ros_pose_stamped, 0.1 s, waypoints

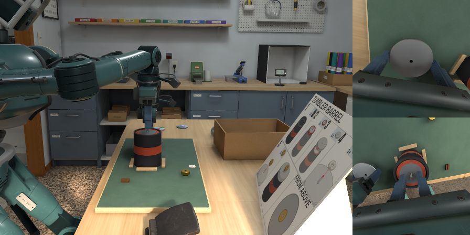R 485 -59 150, -1 0 -100, 0 -100 0, 25. L 480 117 47, 0 0 -100, 1 -100 0, 93. Base. Camera 547 -1036 408, 2 97 -24, 100 -2 1
right_pose: {position: {x: 0.4848, y: -0.0587, z: 0.1495}, orientation: {x: 1.000, y: -0.001, z: -0.004, w: 0.001}}
right_gripper: {position: 0.0252}
left_pose: {position: {x: 0.4795, y: 0.1169, z: 0.0469}, orientation: {x: -1.000, y: -0.006, z: -0.002, w: 0.000}}
left_gripper: {position: 0.0929}
base: {forward: 0.0000, left: 0.0000, turn_left: 0.000}

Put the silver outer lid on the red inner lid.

right_pose: {position: {x: 0.5038, y: -0.1083, z: 0.1680}, orientation: {x: 1.000, y: -0.002, z: -0.004, w: 0.003}}
right_gripper: {position: 0.0378}
left_pose: {position: {x: 0.4788, y: 0.0891, z: 0.1133}, orientation: {x: -1.000, y: -0.006, z: -0.001, w: 0.002}}
left_gripper: {position: 0.0897}
base: {forward: 0.0001, left: 0.0006, turn_left: 0.000}
